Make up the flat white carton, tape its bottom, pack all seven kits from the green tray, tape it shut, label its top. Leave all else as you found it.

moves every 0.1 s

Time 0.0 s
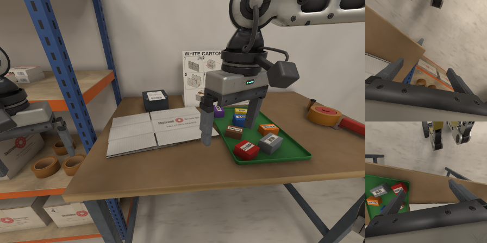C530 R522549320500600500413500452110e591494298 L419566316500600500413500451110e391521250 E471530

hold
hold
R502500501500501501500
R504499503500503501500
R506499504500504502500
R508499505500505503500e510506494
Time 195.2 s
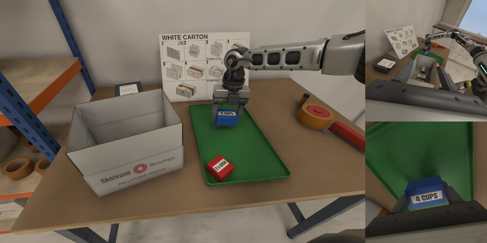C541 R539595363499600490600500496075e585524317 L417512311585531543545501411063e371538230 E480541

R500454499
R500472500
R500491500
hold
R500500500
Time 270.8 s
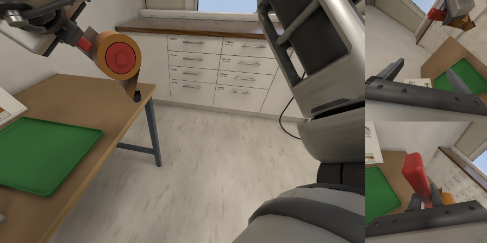C541 R438522346467540585560439552022e529492320 L398511299504525597535590475108e377539191 E466541

R500499499 B548503582
B547503581
B546503579
B545504576
B543503573
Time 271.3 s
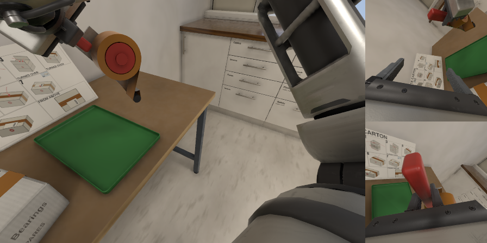C541 R438522346467540585560439552022e528492320 L398511299504525597535590475108e377539191 E466541

L500500500 B540503568
B537502563
B533502556
R501499500 B529501549
B524501542
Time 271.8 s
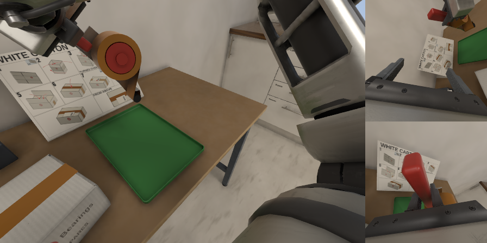C541 R438522346467540585560439552022e526492321 L399511299504525597536590475108e377539190 E466541

L501499500 B519500534
R502498499 B515500525
L502500500 B510500516
R502499500 B504500508
L501500500
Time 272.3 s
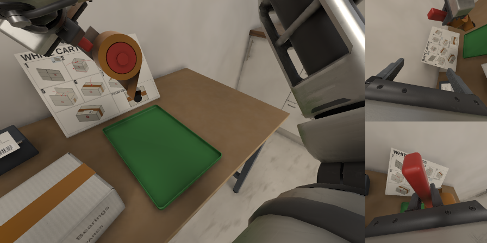C541 R439522346467540585560439552022e525492323 L399511299504525597536590475108e377539190 E466541

hold
hold
hold
hold
R501501507497503505500
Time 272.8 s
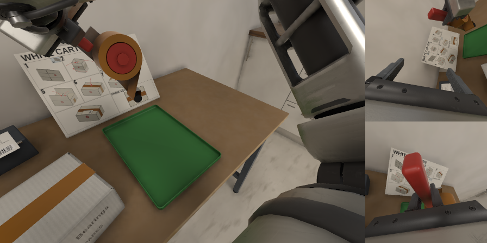C541 R439522346467540585561440552022e524492323 L399511299504525597535590475108e377539190 E466541

R501503514493506511500
R501503516492507514500
R501502515493508514500
R502502514492508513500
R503503514492508513500
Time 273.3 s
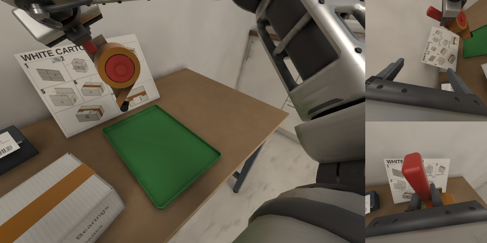C541 R439524355467545583581468550022e527498327 L399511299504525597535590475108e377539190 E466541

R505503515492508514500
R505503514492508514500
R506503515492509513500
R507503515492509513500
R508504515492509514500
